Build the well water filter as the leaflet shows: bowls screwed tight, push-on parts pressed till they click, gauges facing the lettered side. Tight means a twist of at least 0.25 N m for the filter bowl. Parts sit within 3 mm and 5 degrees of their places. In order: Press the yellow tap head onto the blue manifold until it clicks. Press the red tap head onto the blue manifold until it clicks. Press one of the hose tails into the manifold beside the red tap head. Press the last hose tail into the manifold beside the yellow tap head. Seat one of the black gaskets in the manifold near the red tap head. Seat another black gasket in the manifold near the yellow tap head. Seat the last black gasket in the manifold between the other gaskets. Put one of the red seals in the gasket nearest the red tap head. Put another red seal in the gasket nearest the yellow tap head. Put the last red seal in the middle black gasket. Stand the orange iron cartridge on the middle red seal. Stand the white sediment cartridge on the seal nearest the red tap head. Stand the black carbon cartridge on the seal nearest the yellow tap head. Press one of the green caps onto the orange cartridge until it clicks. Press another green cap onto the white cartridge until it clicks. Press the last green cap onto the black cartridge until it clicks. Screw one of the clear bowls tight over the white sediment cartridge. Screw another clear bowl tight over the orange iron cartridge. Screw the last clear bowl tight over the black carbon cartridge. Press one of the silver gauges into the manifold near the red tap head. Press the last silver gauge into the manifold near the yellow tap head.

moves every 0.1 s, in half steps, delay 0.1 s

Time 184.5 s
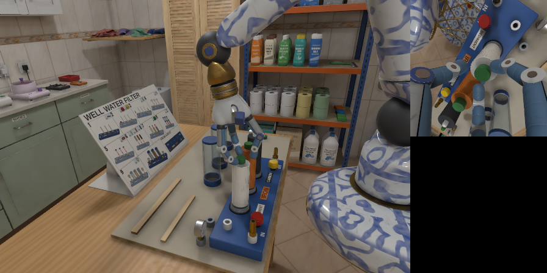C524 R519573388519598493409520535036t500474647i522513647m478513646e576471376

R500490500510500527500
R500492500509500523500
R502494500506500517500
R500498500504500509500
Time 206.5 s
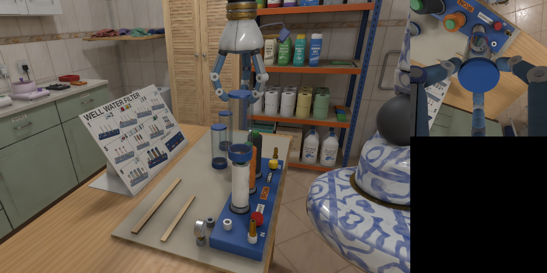C524 R519538388500600499464499407051t500467646i529517646m471516646e598467377

R500556500
R500568500
R502578500
R502582500
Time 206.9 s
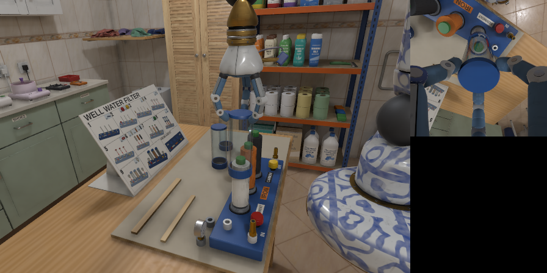C524 R519552388500600499464499407051t500467646i529517646m471516646e595467377

R502580502
R502572502
R500554500
R500534500
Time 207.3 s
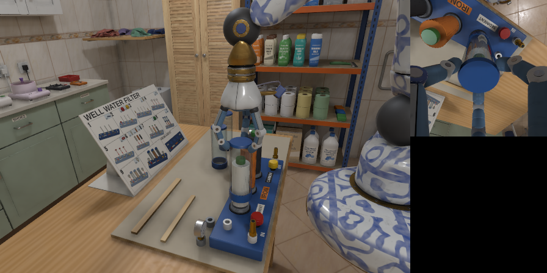C524 R519569388500600499464499407051t500467646i529517646m471516646e588468378

R500516500
hold
hold
R500504500500526500500t500514496i481488493m519490493
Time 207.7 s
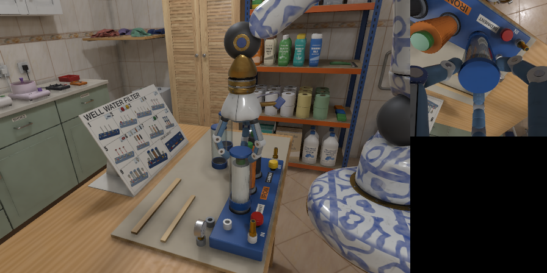C524 R519572388499600499464499407050t500468646i529517646m471517646e588468378

R500504502500556500500t500512497i483489494m517491494
R500504502502582498500t500511497i483490495m515491495
R502504500502598498500i484491495m514491495
R502504500500606500500t500510497i484492495m513491495
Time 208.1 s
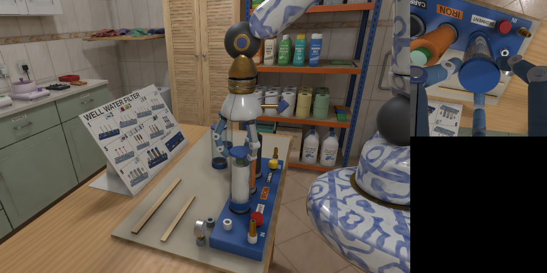C524 R519572388500600500426500433051t500467646i530516647m472517646e588468377

R500504500500608500500
R500504500500608500500i485492495
R500504500502608500500m512493496
R500504500502608500500i485493495
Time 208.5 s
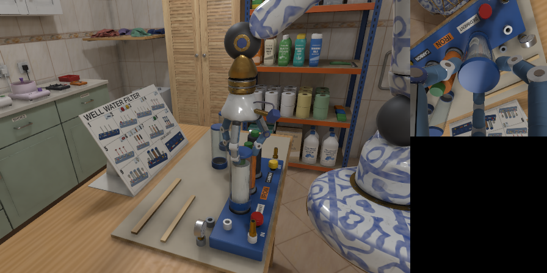C524 R519572388499600500402499517051t500467646i530516646m472517646e588468377

R500504500500608500500t500510497
R500504500500608500500
R498504500502608500500i486493496
R498504500502606500500
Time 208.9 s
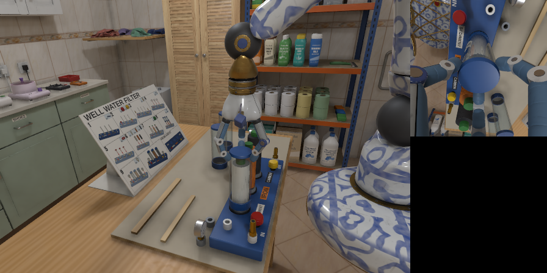C524 R519572387499600500437499577051t500467646i529516646m471517646e587468377

R498504500500606500500
R498504500500608500500
R498504500502608500500
R498504502502608500500
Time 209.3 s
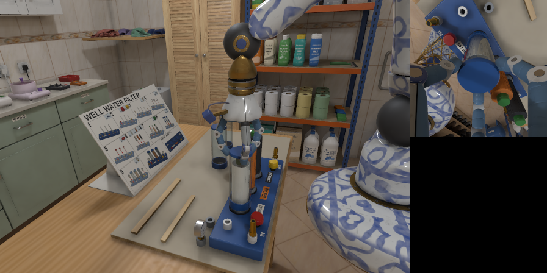C524 R519572387500600501522499598051t500467646i529517646m471517646e587468376

R498504502500608500500
R498504502500608500500
R498504502502604500500
R498504502502590500500
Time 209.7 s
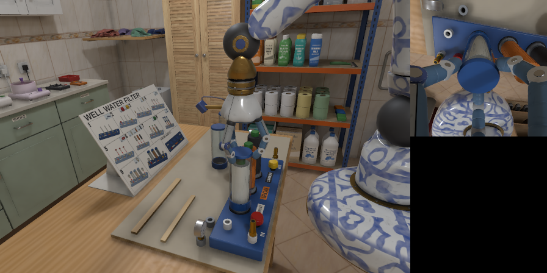C524 R519572387500600500580500560051t500467646i529517646m470517646e587468376

R498504502500570500500
R498504502500540500500
hold
hold
